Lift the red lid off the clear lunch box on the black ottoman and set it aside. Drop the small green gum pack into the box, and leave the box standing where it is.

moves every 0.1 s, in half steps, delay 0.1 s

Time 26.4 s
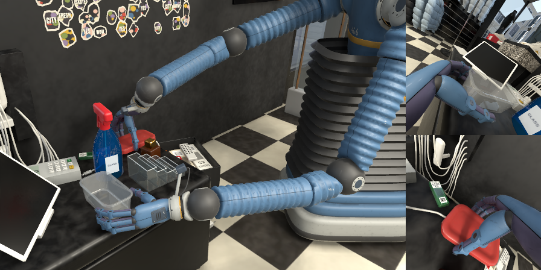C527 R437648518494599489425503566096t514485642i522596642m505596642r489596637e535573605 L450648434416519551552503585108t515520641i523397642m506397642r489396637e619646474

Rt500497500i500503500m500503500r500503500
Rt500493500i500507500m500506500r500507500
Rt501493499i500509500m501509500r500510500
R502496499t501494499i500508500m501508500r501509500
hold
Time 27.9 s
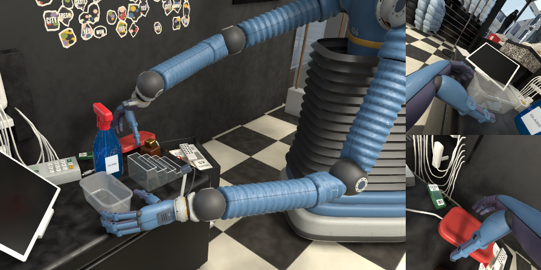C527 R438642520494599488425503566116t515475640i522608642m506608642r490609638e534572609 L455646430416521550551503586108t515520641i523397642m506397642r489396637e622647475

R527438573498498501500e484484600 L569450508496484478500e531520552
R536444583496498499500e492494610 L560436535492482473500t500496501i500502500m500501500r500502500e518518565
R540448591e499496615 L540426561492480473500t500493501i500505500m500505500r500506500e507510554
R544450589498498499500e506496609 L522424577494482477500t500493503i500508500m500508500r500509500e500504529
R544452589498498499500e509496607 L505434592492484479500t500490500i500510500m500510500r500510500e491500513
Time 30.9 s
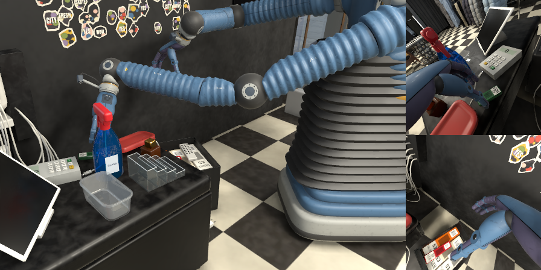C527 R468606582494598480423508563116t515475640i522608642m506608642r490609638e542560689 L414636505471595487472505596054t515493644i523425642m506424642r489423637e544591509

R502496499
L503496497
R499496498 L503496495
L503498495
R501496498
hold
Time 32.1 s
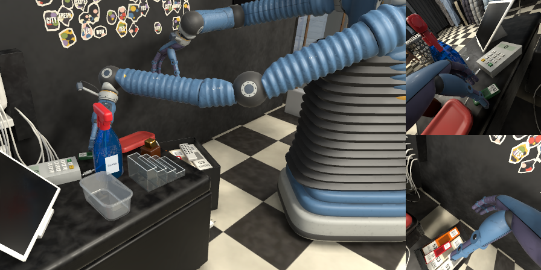C527 R467606582494598480423508563116t515475640i522608642m506608642r490609638e542560689 L413644503471595486471505596054t515493644i523425642m506424642r489423637e543589509

L499526496t500495500e484470517
L501510498t500495500i500505500m500505500r500505500
Lt499495500i500505500m500505500r500505500
L504496499t499495500i500505500m500505500r500505500
Lt500495500i500505500m500505500r500505500
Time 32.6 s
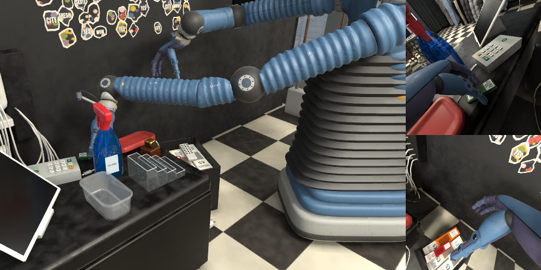C527 R468606582494598480423508563116t515475640i522608642m506608642r490609638e542560689 L412651503471595486471505596038t515484644i523432642m506431642r489431637e542586510

Lt500495500i500505500m500505500r500505500
Lt500499500i501500500m500505500r500505500
Lt500496500i500502499m500501499r500505500
Lt500489500i499505498m500501498r500501500
Lt500482500i499508497m500503498r500502499
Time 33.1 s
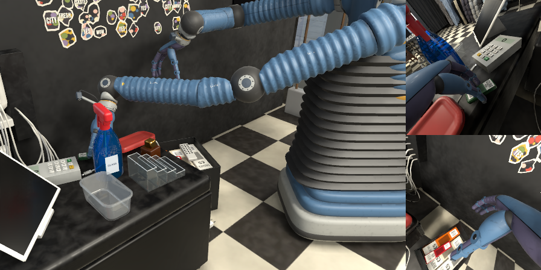C527 R467606582494598480423508563116t515475640i522608642m506608642r490609638e542560689 L412651503471595486471505596030t515481644i523436642m506437642r489438638e542586510

Li499509497
L504492499t501483500m500505499
L502472499500502500500i499509498
L496450501498506499500
L482428497495512497500t500485500i499506498m500506497
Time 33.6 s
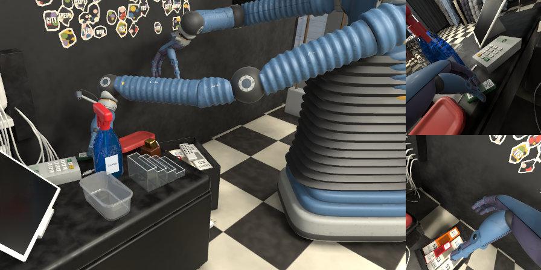C527 R467606582494598480423508563116t515475640i522608642m506608642r490609638e542560689 L412649503471595486471505596025t515477645i523439641m506435643r489437638e542587509

L467412493493518498500
L457402487491524496500
L453402480486528496500
L457408466484532496500
L470418452485534498500
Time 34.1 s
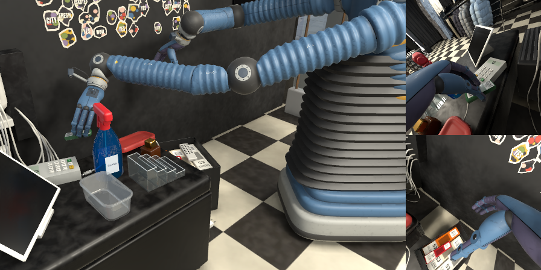C527 R467606582494598480423508563116t515475640i522608642m506608642r490609638e542560689 L402627501471594484490513599025t516477645i523439641m506436642r489437638e537577507

L492432436485534500500
R501496498 L513444421486536502500e532552391
L533458410488536503500
L545466402490534503500
L555476401490534501500t498485500i499505499
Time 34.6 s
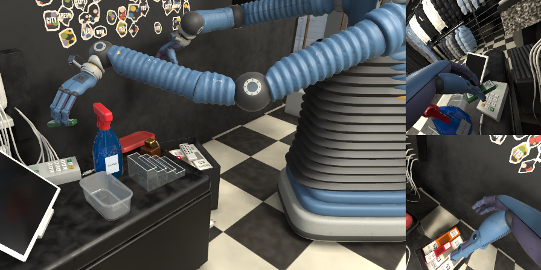C527 R467606582494598480423508563116t515475640i522608642m506608642r490609638e542560689 L400612485467593481518526595025t516477645i523439641m506436642r489437638e543585483

L560484402492532500500e574544378
L565498405491532498500e579536380
R501496502 L568504408491530498500e583530387
R501498502 L572518417489530497500
L576528429486528496500
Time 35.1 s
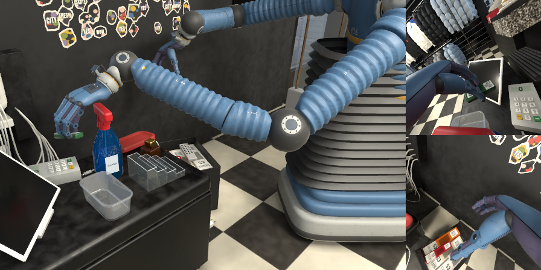C527 R467606581494598480423508563116t515475640i522608642m506608642r490609638e542560689 L414608459462591484546534582025t515477645i522439642m506435642r489436638e564597449

L577542443486526496500
L575550456484524496500e587516426
L567552471485520498500e574512440
L555548480487516499500e561510458
L539544489491510498500e542512478
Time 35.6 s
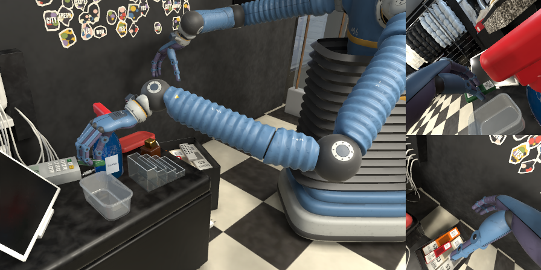C527 R467606582494598481423508563116t515475640i522608642m506608642r490609638e542560689 L436620442460590480566543562025t515477645i522439642m506435642r489436638e588602426

L525536493496506499500e524510491
L514522498
R502496501
L501494502500500500500
hold
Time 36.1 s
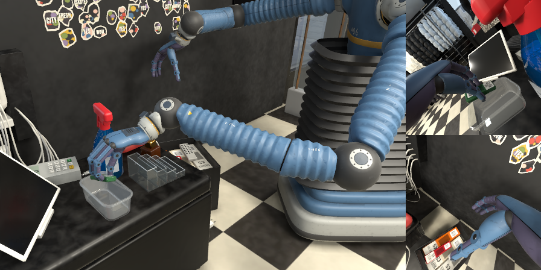C527 R467606581494598481423508563116t515475640i522608642m506608642r490609638e542560689 L442629440460589479570545556025t515477645i522439642m506435642r489436638e596604422

hold
Lm500507497r501504498
hold
L501494504
hold
L501494504
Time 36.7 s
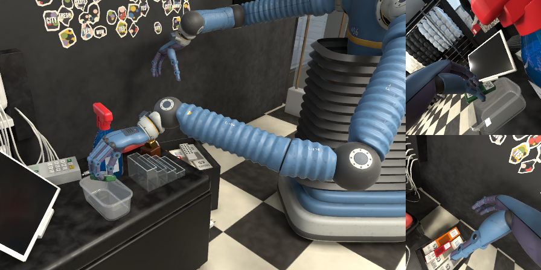C527 R468606582494598481423508563116t515475640i522608642m506608642r490609638e542560689 L441629440460589479570545556025t515477645i522439642m506435642r490436637e596604422

hold
L501496502
L501506502
L502526501501504502500i500504499r500503499
L504540501501506504500
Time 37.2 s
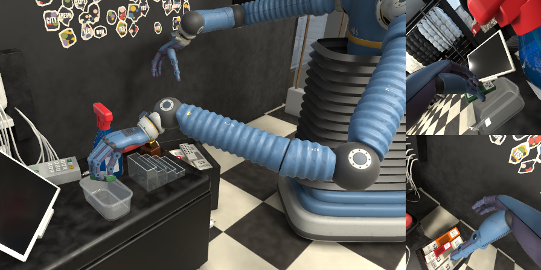C527 R468606582494598481423508563116t515475640i522608642m506608642r490609638e542560689 L441630441459589479570545556025t515477645i522439642m506435642r490436637e596604422

L502544499503504503500
L501540502
L502532501501500502500e501510510
L502518501t500492500i500502499m500504498r500502500
L502504499t500499500i500501500m500501500r500501500
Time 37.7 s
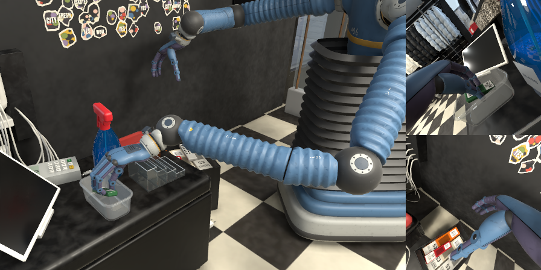C527 R467606582494598481423508563116t515475640i522608642m506608642r490609638e542560689 L442642441457588481570546555025t515477645i523439642m506435642r489436637e599608424

Lt500501500i500499500m500499500r500499500
hold
Lt500501500i500498500m500499500r500499500
Li500498500m500499500r500499500
Lt500504500i500495500m500496500r500496500
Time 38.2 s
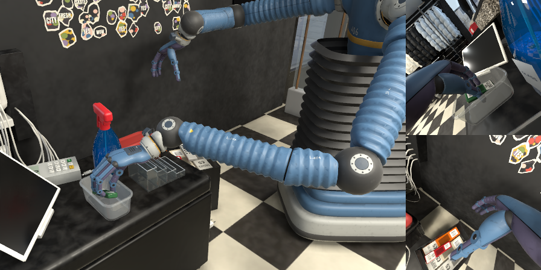C527 R468606582494598481423508563116t515475640i522608642m506608642r490609638e542560689 L442643441457588481570546555029t515479645i523437642m506433643r489435637e599608424

Lt500507500i500495500r500495500
Lm500498500r500497500
Lm500501500
hold
hold
L496472495i500499501
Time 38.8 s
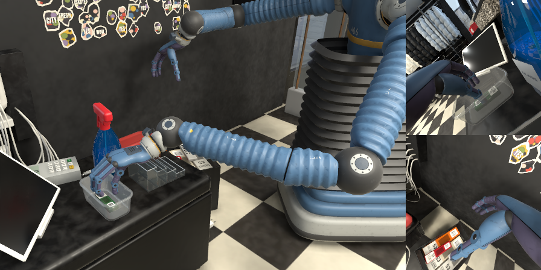C527 R468606582494598481423508563116t515475640i522608642m506608642r490609638e542560689 L442643441457588481570546555040t515486645i523432642m506431643r489430637e599608424

L488450487
L473434470
L462432454500502500500
L462424444499502502500e468458484
L474420453499502502500t500502500i500498500m500498500r500499500
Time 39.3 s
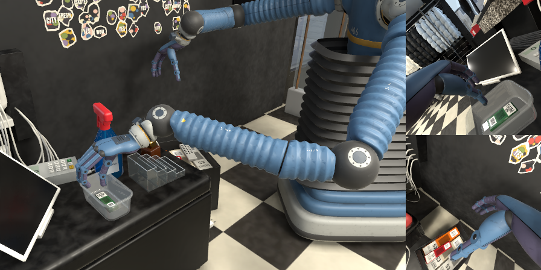C527 R467606582494598481423508563116t515475640i522608642m506608642r490609638e542560689 L435629433457588482570546554040t515486645i523431643m506431643r489430637e595603422

L520428490t500506499i500495499m500495499r500495500
L564442534t500509499i500492500m500492500r500492500
L584458555t500510499i500490500m500490500r500490500e543504475
L585466557500498500500t500509499i500492500m500491500r500491500e540504478
L575472554501498498500t500505499
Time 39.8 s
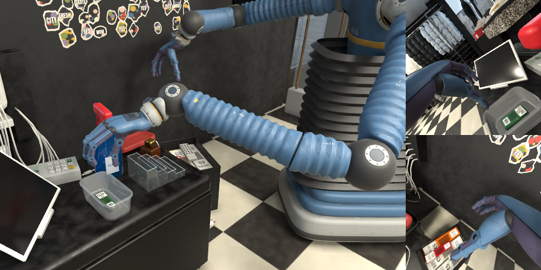C527 R468606582494598481423508563116t515475640i522608642m506608642r490609638e542560689 L446614436456588481570547554061t515497643i523420642m506420642r489420637e599598414

L565478548i500498500
L553482539
L542484530
L523488516
hold
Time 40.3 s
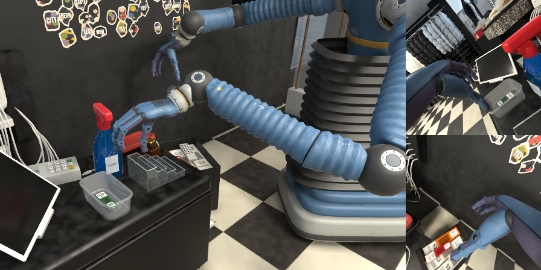C527 R468606582494598481423508563116t515475640i522608642m506608642r490609638e542560689 L460610446457588482570546554068t514500643i523417642m506417642r489416637e607599411

L502496501
hold
hold
hold
hold
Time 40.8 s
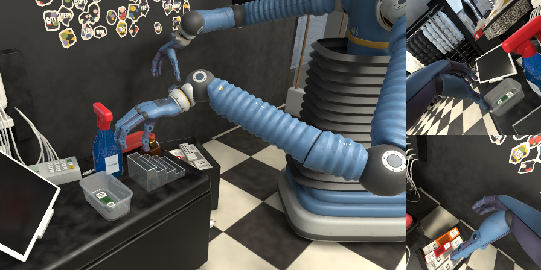C527 R468606582494598481423508563116t515475640i522608642m506608642r490609638e542560689 L461610447457588482570546555068t514500643i523417642m506417642r489416637e607599411

hold
hold
hold
hold
hold
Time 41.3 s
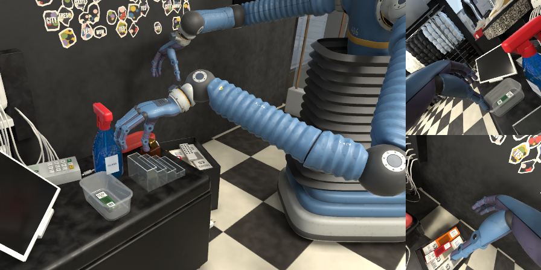C527 R468606582494598481423508563116t515475640i522608642m506608642r490609638e542560689 L461610447457588482570546555068t514500643i523417642m506417642r489416637e607599411

done
